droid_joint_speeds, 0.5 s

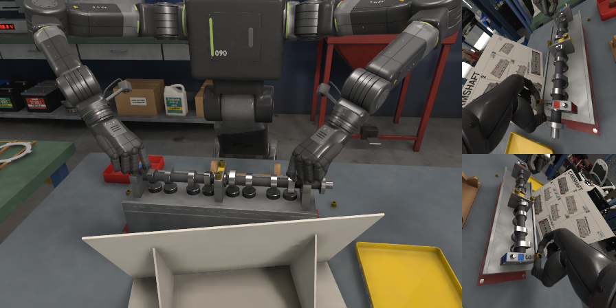R joints 103 52 -119 99 113 -36 -30, 478 -188 163, 0 -1 -100, 46 89 -1, 2, tips 18 33 106, 21 57 108, 7 45 62, -10 43 55, -22 42 51. L joints 107 54 -124 102 110 -33 -24, 474 204 162, 0 0 -100, -54 84 0, 3, tips 18 -33 107, 19 -57 108, 6 -45 63, -10 -43 56, -22 -42 51. Torso joints 342. Base. Camera 1079 127 582, -86 -13 -50, -13 99 -2

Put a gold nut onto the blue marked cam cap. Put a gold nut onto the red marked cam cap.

[0.09, 0.02, -0.10, 0.38, -1.51, -0.06, 2.28, 1.00, 0.000, 0.000, 0.000, 0.000, 0.000, 0.000, 0.000, 0.000, 0.000, 0.000, 0.000, 0.000, 0.000, 0.000, 0.000, -0.33, -0.16, 0.44, -0.47, 0.56, -0.74, -1.34, 1.00, 0.000, 0.000, 0.000, 0.000, 0.000, 0.000, 0.000, 0.000, 0.000, 0.000, 0.000, 0.000, 0.000, 0.000, 0.000, 0.001, 0.000, 0.000, 0.000]
